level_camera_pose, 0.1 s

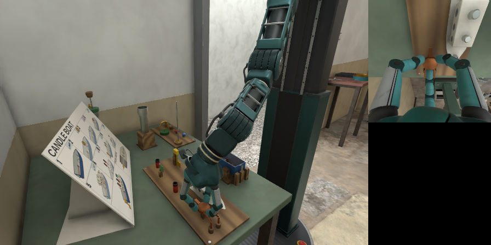R 39 408 400, 0 100 0, 100 0 9, 29, tips 0 -21 153, 20 12 153, -20 12 152. Base. Camera 460, -1 38 93, 100 3 0
R510602350500600500600500509029t500500500i500500500m500500500 B500500500

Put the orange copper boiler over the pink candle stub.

R510596352500600500600500509014t500507497i492495497m507495497
